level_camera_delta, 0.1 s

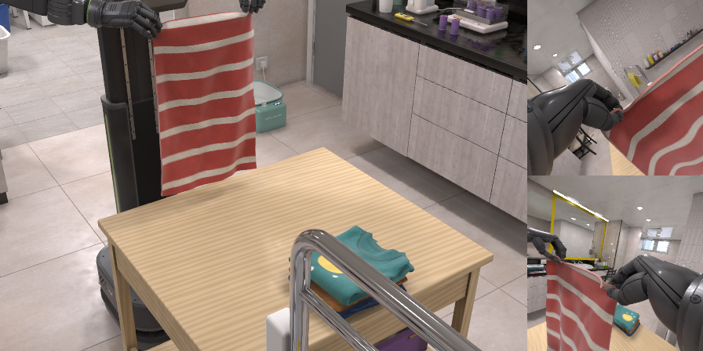R -247 466 1475, 70 65 30, 70 -54 -47, 0, tips 13 36 103, 18 47 106, 4 49 105, -10 43 103, -24 45 92. L -45 465 1608, 5 86 -51, -38 49 78, 0, tips 15 -37 102, 18 -48 105, 3 -48 105, -11 -43 102, -23 -46 92. Base. Camera 1776, 0 50 87, 100 1 0

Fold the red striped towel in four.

R514508513500500500500t503516493i498488496m500496499r500500500l500501500 L515509514503500501500t500487494i498509497m500505498r500500500 B500500500
